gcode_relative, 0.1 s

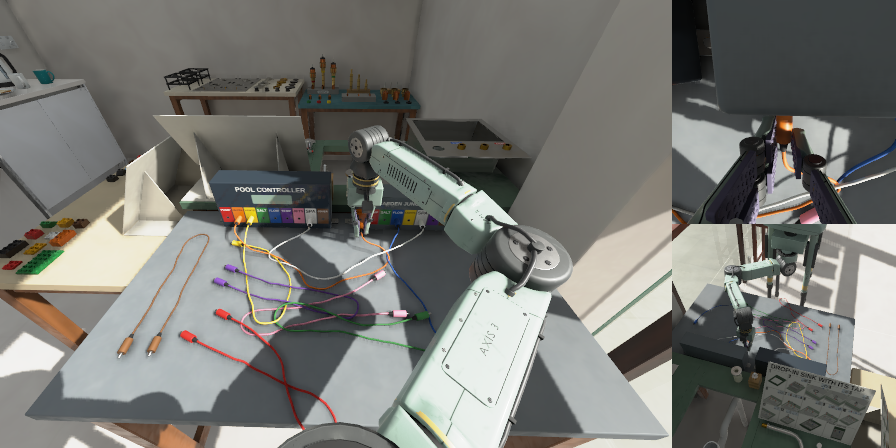R 798 -57 49, 2 0 -100, 2 -100 0, 13. Base. Camera 242 2 515, 77 2 -63, 2 -100 0

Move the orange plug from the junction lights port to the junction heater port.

G91 G1 X2.0 Y0.2 Z0.4 A0.0 B0.0 C0.0 S0.2
